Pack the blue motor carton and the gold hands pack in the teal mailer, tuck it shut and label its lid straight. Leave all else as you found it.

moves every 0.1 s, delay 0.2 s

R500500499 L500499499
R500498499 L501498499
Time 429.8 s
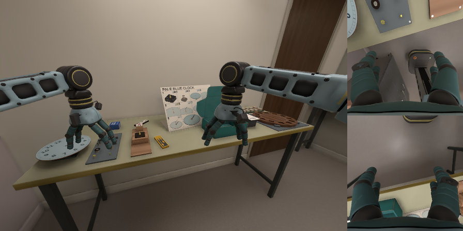C521 R545558340500600500400500500112t519434631i519566631m481566631r481434631e583518276 L428560339500600500600500500112t519566631i519434631m481434631r481566631e401523270 E500521

R500495499e499497501 L501495499e501496502
R501491499e499492501 L501491499e501491501
R501485498e500486501 L500485499e501486501
R501480498e499481501 L500480499e501481501
R500475499e499477501 L500475499e501477501
R500470499e498473501 L500470499e502473502
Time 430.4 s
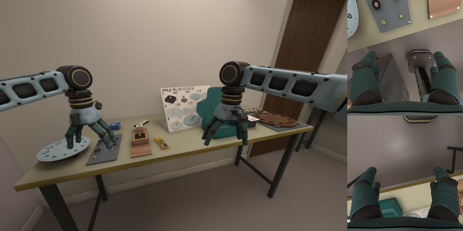C521 R545557340500600500400500500112t519434631i519566631m481566631r481434631e583518276 L428560339500600500600500500112t519566631i519434631m481434631r481566631e401523270 E500521

R500465499e497471502 L500465499e503470502
R500465499e497470501 L501465499e503469502
R500467499e498471501 L501467498e502470501
R500470499e499472501 L501470498e501471501
R501471499e499472501 L500471498e501472501
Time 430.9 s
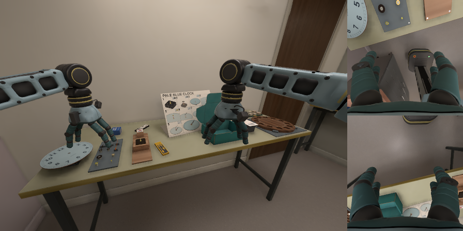C521 R545556340500600500400500500112t519434631i519566631m481566631r481434631e583518276 L428559340500600500600500500112t519566631i519434631m481434631r481566631e402522270 E500521

R501472499e500472501 L500472499e501472501
R501471499e499472501 L500471499e501472502
R500470499e499472501 L500470499e501471502
R500471499e499471501 L500470499e501471502
R500470498e499471501 L500469499e501471501
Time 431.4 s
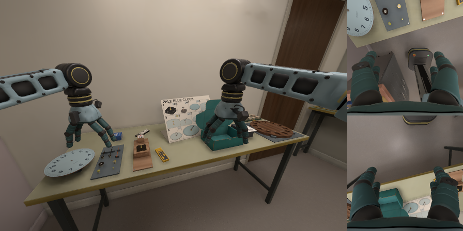C521 R545556340500600500400500500112t519434631i519566631m481566631r481434631e583518276 L428559339500600500600500500112t519566631i519434631m481434631r481566631e402522270 E500521

R500471498e499471501 L501470498e501471501
R501469498e499472501 L501469498e501471501
R501470499e499472502 L501470498e501471501
R501471499e499472502 L500471499e501471502
R500471499e499471502 L500471499e501471502
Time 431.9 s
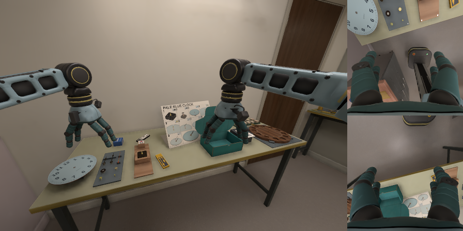C521 R545556340500600500400500500112t519434631i519566631m481566631r481434631e583518276 L428559339500600500600500500112t519566631i519434631m481434631r481566631e402522270 E500521

R500470499e499471501 L500470499e501471502
R500469499e498471501 L500469499e501470502
R500469498e498471501 L501469499e502470502
R501471498e499471501 L501471498e501471501
R501470498e499472501 L501470498e501471502
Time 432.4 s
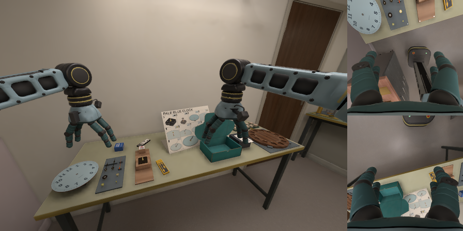C521 R545556340500600500400500500112t519434631i519566631m481566631r481434631e583518276 L428559339500600500600500500112t519566631i519434631m481434631r481566631e402523269 E500521

R501471499e499472502 L500471498e501472501
R500470499e498472502 L500470499e501472502
R500471499e499472502 L500471499e501471502
R500471499e499471501 L501470499e501471502
R501471498e499471501 L501470499e501470502
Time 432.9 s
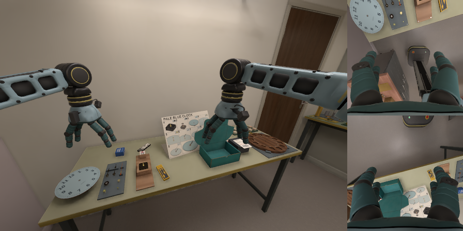C521 R545556340500600500400500500112t519434631i519566631m481566631r481434631e583518276 L428559339500600500600500500112t519566631i519434631m481434631r481566631e402522269 E500521

R501471498e499471501 L501470498e501471501
R501472498e499472501 L500473498e501472501
R500476499e500474502 L500476498e500473501
R500481499e500478502 L500481499e500478501
R500487499e500485502 L501487499e500484502
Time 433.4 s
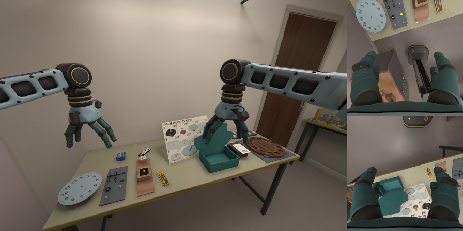C521 R545556340500600500400500500112t519434631i519566631m481566631r481434631e583518275 L428559339500600500600500500112t519566631i519434631m481434631r481566631e402523269 E500521

hold
L501496499
hold
hold
hold
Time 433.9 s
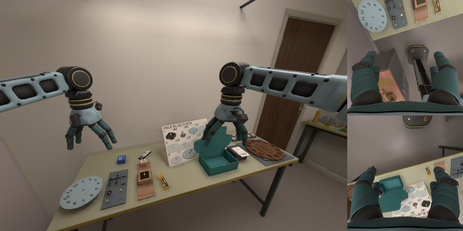C521 R545558340500600500400500500112t519434631i519566631m481566631r481434631e584518276 L428561339500600500600500500112t519566631i519434631m481434631r481566631e401523269 E500521

E500503
E500522
E501552
E501583
E501602
E501599
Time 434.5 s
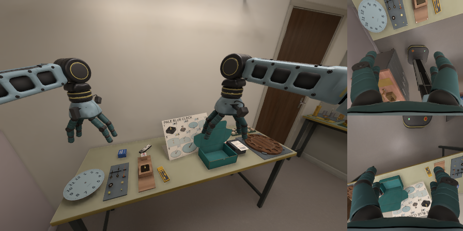C525 R545556340500600500400500500112t519434631i519566631m481566631r481434631e584516276 L428559340500600500600500500112t519566631i519434631m481434631r481566631e401521270 E500525

E501575
hold
hold
hold
hold
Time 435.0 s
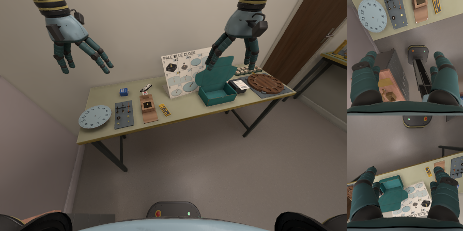C551 R546546344500600500400500501112t519434631i519566631m481566631r481434631e584506279 L429549344500600500600500499112t519566631i519434631m481434631r481566631e402511274 E500551

hold
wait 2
B501500500
B506501500
B513503500
B520505501
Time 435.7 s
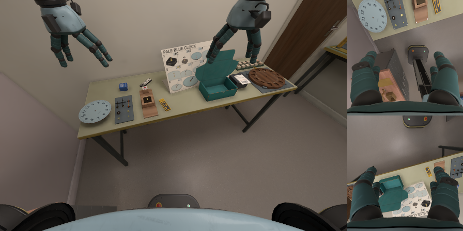C552 R546545344500600500400500501112t519434631i519566631m481566631r481434631e584506279 L429548345500600500600500499112t519566631i519434631m481434631r481566631e402511275 E500552

B526506501
B532508501
B538509501
B543510502
B546511502
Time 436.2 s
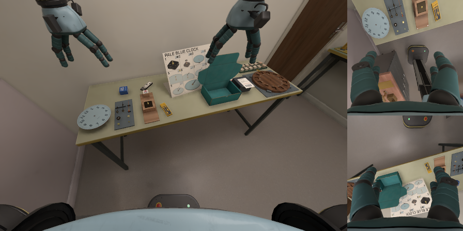C552 R546546345500600500400500501112t519434631i519566631m481566631r481434631e584506278 L429548345500600500600500499112t519566631i519434631m481434631r481566631e402511274 E500552

B550512502
B553512502
B554512502
B555513502
B556513502
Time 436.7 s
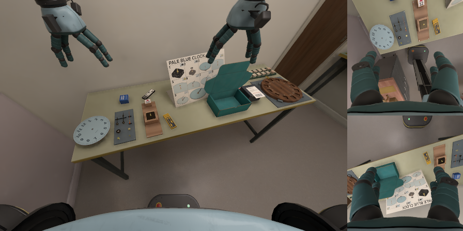C552 R546545345500600500400500501112t519434631i519566631m481566631r481434631e585506277 L429548345500600500600500499112t519566631i519434631m481434631r481566631e402511273 E500552

B555513502
B553512502
B551512502
B548511502
B544510501
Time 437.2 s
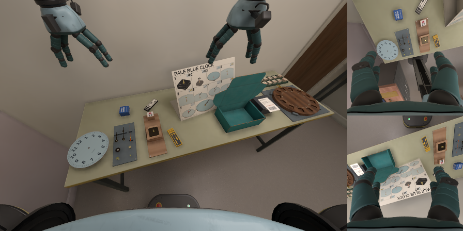C552 R546545344500600500400500501112t519434631i519566631m481566631r481434631e585506276 L429548345500600500600500499112t519566631i519434631m481434631r481566631e402511272 E500552

B539509501
B533508501
B528507501
B522505501
B515504501
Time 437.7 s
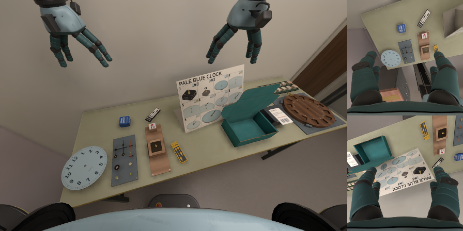C553 R546546344500600500400500501112t519434631i519566631m481566631r481434631e585506276 L429548344500600500600500499112t519566631i519434631m481434631r481566631e402510272 E500552

B508502501
hold
hold
hold
hold
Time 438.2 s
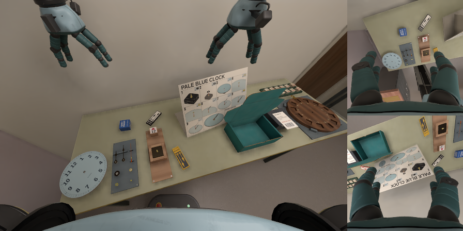C552 R546545344500600500400500501112t519434631i519566631m481566631r481434631e585506278 L429548344500600500600500499112t519566631i519434631m481434631r481566631e402511274 E500552

hold
hold
hold
hold
R501499497
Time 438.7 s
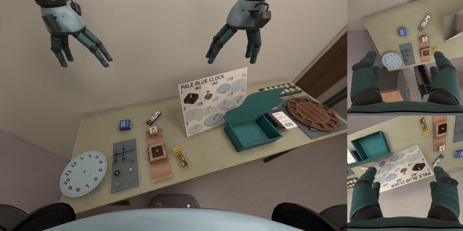C552 R546546344500600500400500501112t519434631i519566631m481566631r481434631e584506279 L429548345500600500600500499112t519566631i519434631m481434631r481566631e402511275 E500552

hold
hold
hold
L500504499500504500500t500489500i500511500m500511500r500489500
L500509499500509500500t500488500i500512500m500512500r500488500
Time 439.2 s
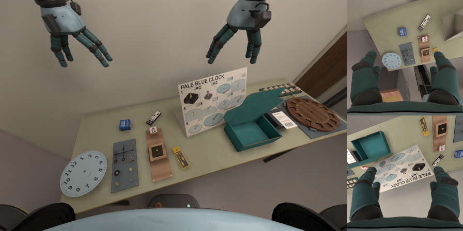C552 R546545344500600500400500501112t519434631i519566631m481566631r481434631e584506279 L429548345500600500600500499112t519566631i519434631m481434631r481566631e402511275 E500552

L499517500500517500500t500489500i500511500m500511500r500489500
L499524500500524500500t500489499i500511499m500511499r500490499
L498530501500530500500t500490500i500511500m500511500r500489500
L499534502500534500500t500497501i500505501m500505501r500495501
L498536502500536500500t500488500i500519500m500519500r500480500e492515504
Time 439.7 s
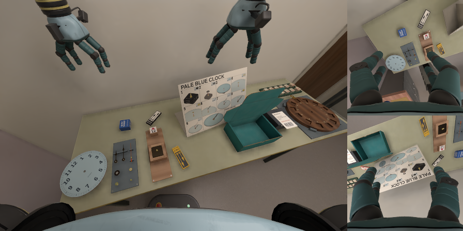C552 R546545344500600500400500501112t519434631i519566631m481566631r481434631e584506279 L429554345500600500598500481085t519550631i519449631m481449631r481551631e400513275 E500552

L499537502500536500500t500497500i500504500m500504500r500496500e493514504
L498537501500537500500t500488499i500517499m500517499r500483499e493514504
L499537502501537499500t500503499i500495499m500495499r500505499e493516505
L498537502501537499500e494516505
L499537502500537499500t500506500
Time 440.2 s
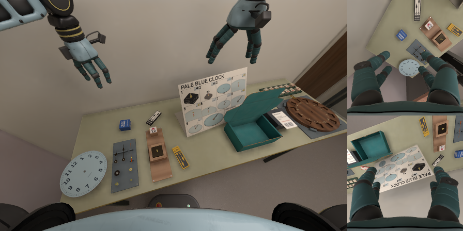C552 R546546344500600500400500501112t519434631i519566631m481566631r481434631e584506279 L428568346500600499578500437058t519538631i519464632m481464632r481536632e397519277 E500552

L498537502500537500500
L499537502500537500500
L498537502501537500500
L498538501501537500500r500501500
L498538502501537500500e498515506
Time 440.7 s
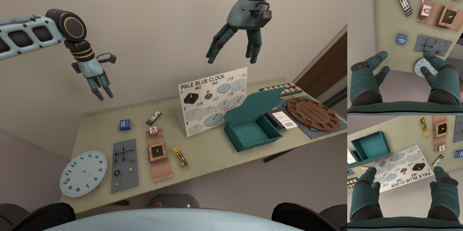C552 R546545344500600500400500501112t519434631i519566631m481566631r481434631e584506279 L427583348500600499538499408071t519544631i519457631m481457631r481543631e394525278 E500552

L499537502500538500500e500514507
L499537502500538500500e501515508
L499537502500537500500e501515507
L499537502500537500500e502516508
L498537502500537500500e503515508
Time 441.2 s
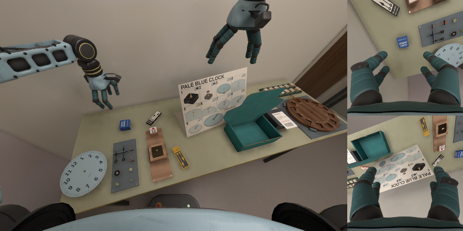C552 R546546344500600500400500501112t519434631i519566631m481566631r481434631e584506279 L426598349500600500488500401072t519544631i519456631m481456631r481544631e393531280 E500552

L498538502500537500500
L498538502501537500500
L499537502501537500500
L499537502501538500500
L499537502500538500500
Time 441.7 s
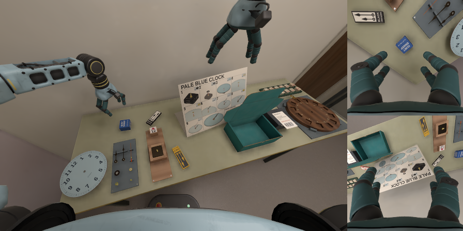C552 R546545344500600500400500501112t519434631i519566631m481566631r481434631e584506279 L426613350500600500442500418072t519544631i519456631m481456631r481544631e394537283 E500552

L498537502500537500500e507516509
L498538502500537500500e508516509
L498540502501536500500
L499545501501532500500
L499548500501525500500
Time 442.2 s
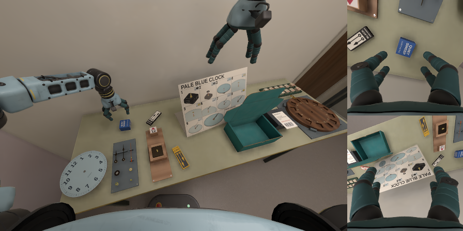C552 R546545344500600500400500501112t519434631i519566631m481566631r481434631e584506279 L425628352500600499410500456072t519544631i519456631m481456631r481544631e395544286 E500552

L500543500500516500500
L500532499
L501520499
L501511499501501500500
L500505499
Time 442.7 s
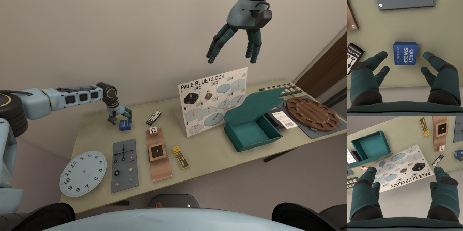C552 R546545344500600500400500501112t519434631i519566631m481566631r481434631e584506279 L425644352500600499402500482072t519544631i519456631m481456631r481544631e399552289 E500552

hold
hold
hold
hold
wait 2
L501498498
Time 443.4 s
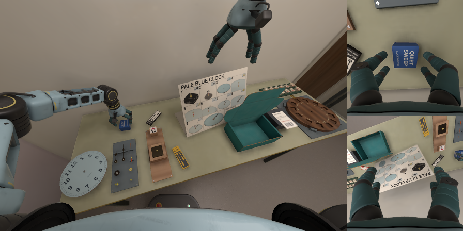C552 R546545344500600500400500501112t519434631i519566631m481566631r481434631e584506279 L424646352500600500401500483072t519544631i519456631m481456631r481544631e399554290 E500552

hold
hold
L501499498
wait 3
L500505497
L500511496
L500518496e506509504
L500521497e508510505
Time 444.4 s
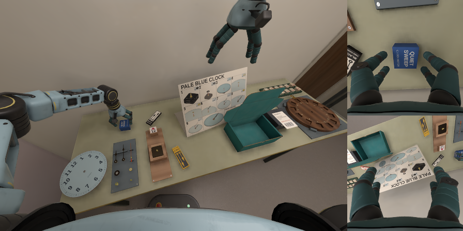C552 R546545344500600500400500501112t519434631i519566631m481566631r481434631e584506279 L425646352500600500401500483072t519544631i519456631m481456631r481544631e399554289 E500552

L500520499e509509505
L501517499
L501512499
L501507498
hold
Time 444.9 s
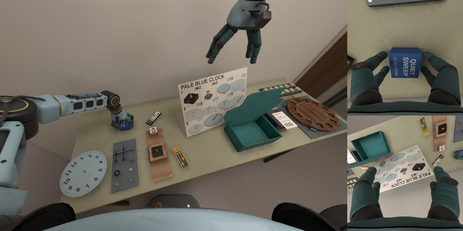C552 R546546344500600500400500501112t519434631i519566631m481566631r481434631e584506279 L425654351500600500401500483072t519544631i519456631m481456631r481544631e401557291 E500552

L500501499
hold
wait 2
Rt500506500i500494500m500494500r500506500 Lt500495500i500505500m500505500r500495500
Rt500512500i500488500m500488500r500512500
Rt500512500 Lt500495500i500505500m500505500r500495500
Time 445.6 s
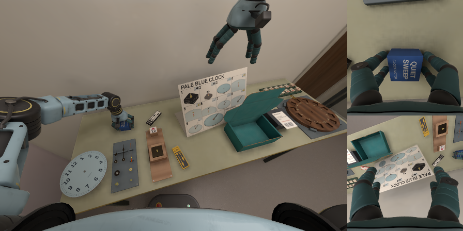C552 R546546344500600500400500501112t519434631i519566631m481566631r481434631e584506279 L424656351500600500401500483072t519544631i519456631m481456631r481544631e402558291 E500552

Rt500511500i500489500m500489500r500511500 Lt500495500i500505500m500505500r500495500
Rt500511500i500489500m500489500r500511500 Lt500495500i500505500m500505500r500495500
Rt500511500i500489500m500489500r500511500 Lt500495500i500505500m500505500r500495500
Rt500511500i500489500m500489500r500511500 Lt500495500i500505500m500505500r500495500
Rt500511500i500490500m500490500r500510500 Lt500498500i500503500m500503500r500497500
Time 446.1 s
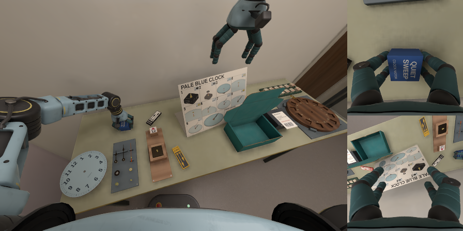C552 R546546344500600500400500501084t519451631i519551632m481551632r481449632e584506279 L424656351500600500401500483058t519537631i519463631m481463631r481537631e402558291 E500552

Rt500509500i500489500m500489500r500511500 Lt500495499i500508499m500508499r500492499
Rt500505500i500496500m500496500r500504500 Lt500495499i500509499m500509499r500491499
Rt500503499i500496499m500496499r500504499 Li500509499r500492499
Rt500502499i500497499m500497499r500503499
Rt500506499i500491499m500491499r500509499
